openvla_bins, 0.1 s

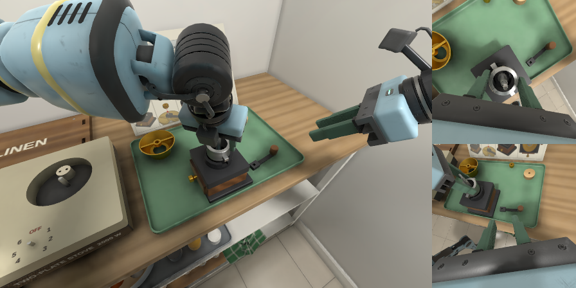R 202 -29 335, -51 23 83, 62 -57 54, 32. L 6 -4 398, 11 42 90, 95 23 -22, 55. Base. Head -2 46. Camera 418, 0 -69 -72

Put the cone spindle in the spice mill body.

128 128 128 128 128 128 75 128 129 129 128 128 128 106 128 128 128 128 128
